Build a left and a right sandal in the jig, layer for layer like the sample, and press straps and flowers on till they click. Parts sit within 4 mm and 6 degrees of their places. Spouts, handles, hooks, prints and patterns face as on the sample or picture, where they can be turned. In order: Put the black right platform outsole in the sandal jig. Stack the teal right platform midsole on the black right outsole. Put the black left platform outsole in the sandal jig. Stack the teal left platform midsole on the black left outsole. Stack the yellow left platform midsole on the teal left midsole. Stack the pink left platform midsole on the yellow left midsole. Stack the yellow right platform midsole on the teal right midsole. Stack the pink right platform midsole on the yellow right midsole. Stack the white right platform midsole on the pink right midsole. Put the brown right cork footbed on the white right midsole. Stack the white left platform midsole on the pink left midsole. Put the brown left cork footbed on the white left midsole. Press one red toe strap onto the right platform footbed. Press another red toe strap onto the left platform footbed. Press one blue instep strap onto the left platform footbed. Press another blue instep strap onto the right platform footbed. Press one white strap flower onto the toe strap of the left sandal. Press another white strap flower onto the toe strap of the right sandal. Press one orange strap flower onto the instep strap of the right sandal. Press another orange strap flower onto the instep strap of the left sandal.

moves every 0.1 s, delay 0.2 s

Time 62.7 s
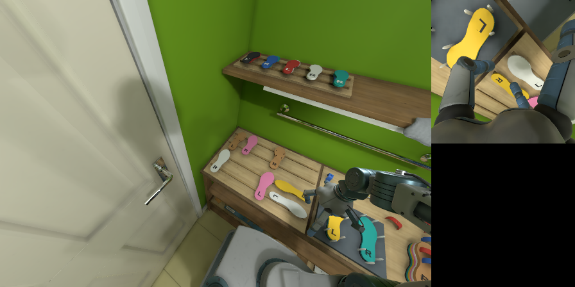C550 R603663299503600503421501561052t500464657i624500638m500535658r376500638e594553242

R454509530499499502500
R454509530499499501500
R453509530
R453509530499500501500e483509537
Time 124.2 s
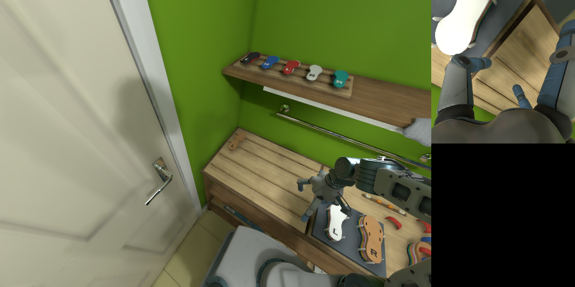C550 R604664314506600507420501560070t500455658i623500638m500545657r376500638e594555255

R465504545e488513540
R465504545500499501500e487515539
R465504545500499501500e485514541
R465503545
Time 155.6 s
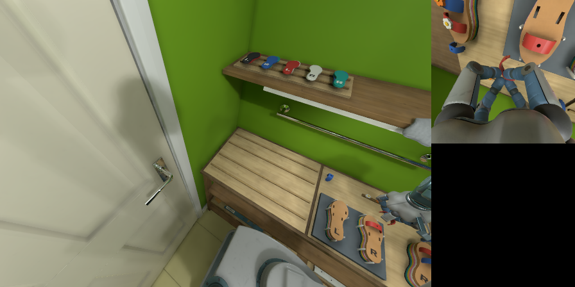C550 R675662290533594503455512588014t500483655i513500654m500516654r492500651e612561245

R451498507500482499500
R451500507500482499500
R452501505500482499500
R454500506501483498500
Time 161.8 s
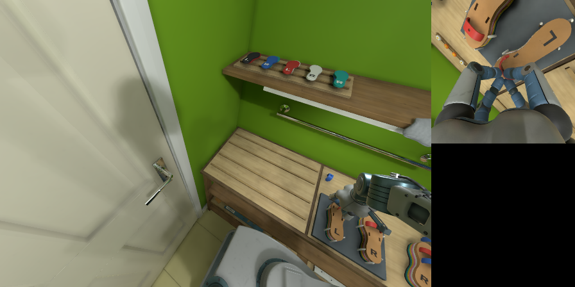C550 R636661296538592508422527557012t500484655i514500655m500515655r491500653e595554240

hold
hold
R501505501498501501500
R502509502496502501500
R501509502
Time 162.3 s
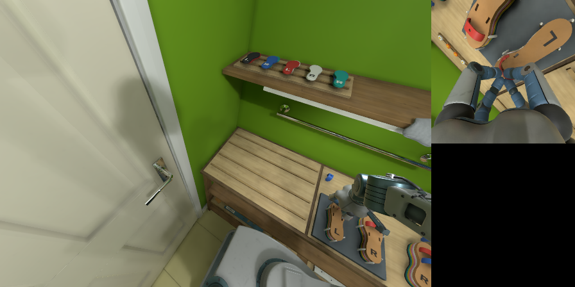C550 R636661296538592507423527557012t500484655i514500655m500515655r491500653e595554241

R500506500
R500505499
R500505500
R500504500
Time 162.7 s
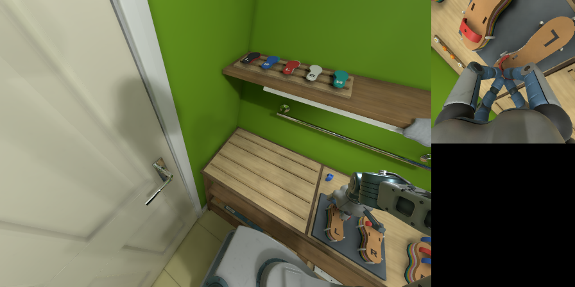C550 R636665296538593504423529557012t500484655i514500655m500515655r491500653e596555245

R500503500
R499503500500500501500t500504498i492500496m500492496r503500498
R499502500t500505498
Rm500492496
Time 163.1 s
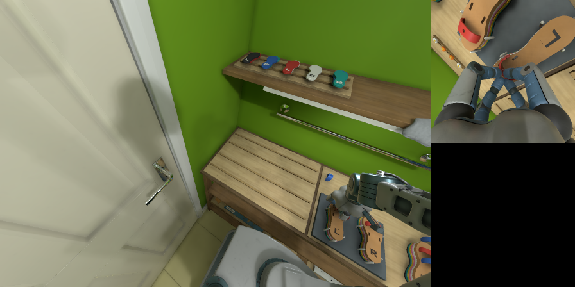C550 R636666296537593504423528557011t500484655i514500655m500514654r491500652e596556246

hold
hold
R499495500
R499490500
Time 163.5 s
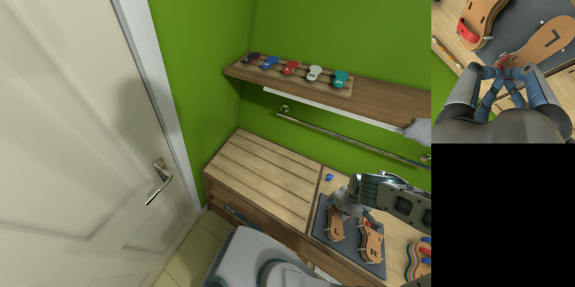C550 R636666296537593504423528557010t500484655i514500655m500514654r492500652e596556245

R500488500
R500490499500500499500
R500494500
hold
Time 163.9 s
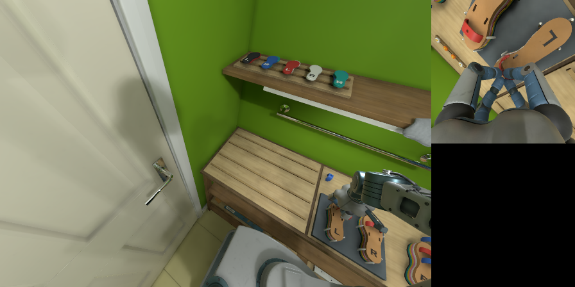C550 R636661296537593505423528557010t500485655i514500655m500514655r492500652e595555242

R500499500
hold
hold
hold
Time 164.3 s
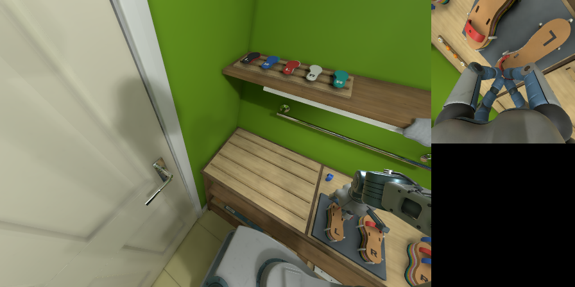C550 R636661296538593504423529557010t500485655i514500655m500514655r492500652e595554242

R501500501495498503500
R501500502491497507500
R501500503489496508500
R501501502490496508500
R501505502490496508500
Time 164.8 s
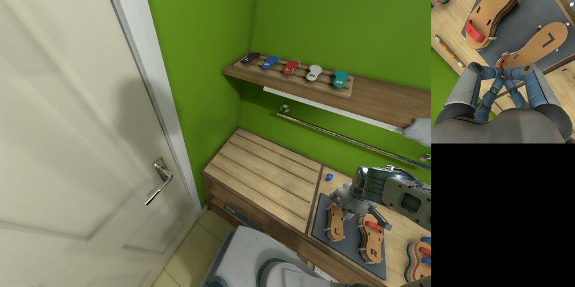C550 R636661296532595497420528553010t500485655i514500655m500514655r492500652e597555246

R501509502490497508500
R501509502494498505500
R501506500
R500505499
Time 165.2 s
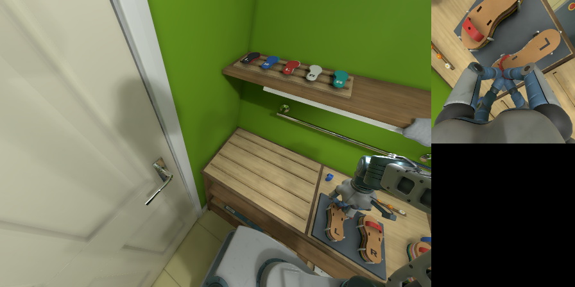C550 R636663297521597485414526544010t500485655i514500655m500514655r492500652e600558255

R500506500
R500505500
hold
R500501500
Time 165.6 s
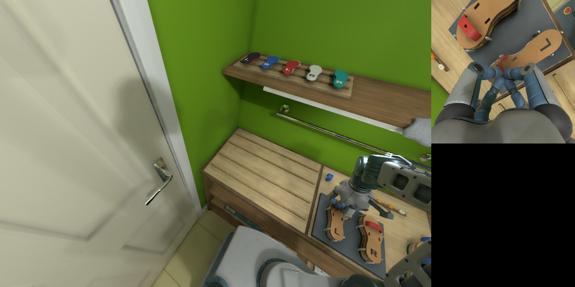C550 R636666297521597485414526544010t500485655i514500655m500514655r492500652e601558256

hold
hold
hold
Rt500503498m500493496r502500499
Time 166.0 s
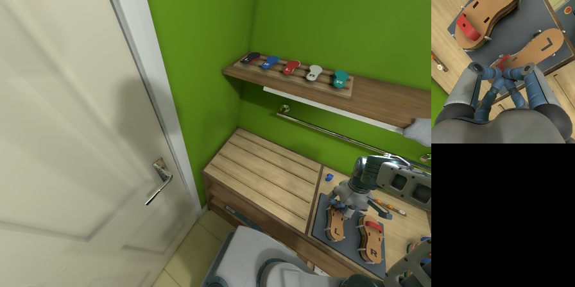C550 R636666297521597485414526544010t500485655i514500655m500514655r492500652e601558256

Rt500502499i494500497m500494497r501500500
R500499500i495500497m500495497r499500500
R500496500t500502499
R500494499t500503498i493500496m500493496r501500499
R500492498503500504500t500504498i491500496m500492496r503500499
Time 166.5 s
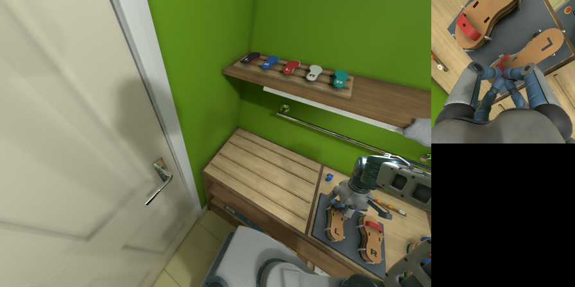C550 R636666297521597485414526544011t500484655i514500655m500514655r491500652e601558256

R501492497506500508500
R503492496507500509500r503500499
R502494497507500510500
R501495498507500510500t500502499i493500497m500494497r500500499
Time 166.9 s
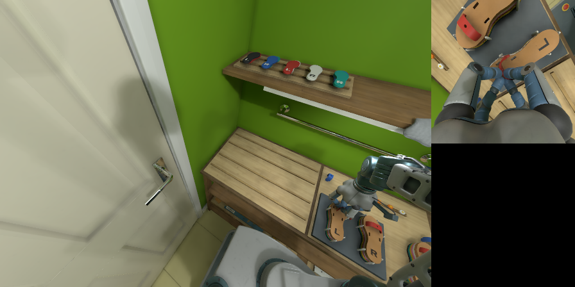C550 R636663296514599490412517545011t500485655i514500655m500514655r492500652e602557249

R502497497507500509500t500501500i495500498m500495498r499500501
R501499497504500506500i496500498m500496498r498500501
hold
R500500501
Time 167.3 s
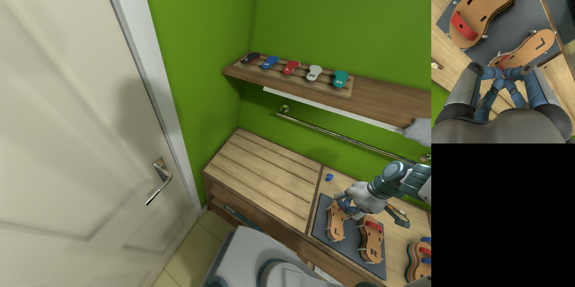C550 R637661295501600500411501546011t500484655i514500655m500515655r491500652e604557244

hold
R501500499500502500500
R503500493500509500500
R507500485500518501500
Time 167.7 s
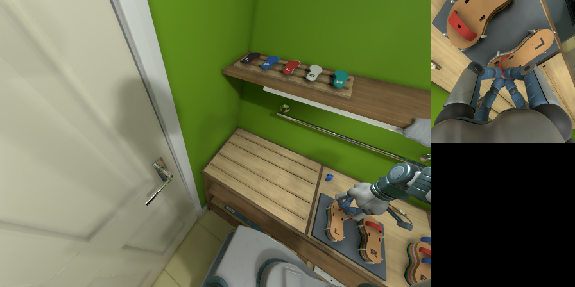C550 R637661295500600500411500546012t500484655i515500655m500515655r490500653e605557244

R511501477500527501500e502501485
R513501473499533501500t500502499i494500497m500495498r501500500
R513501471499536502500t500503498i493500496m500493497r502500499
R514501472499536502500t500504498i491500495m500492496r503500498
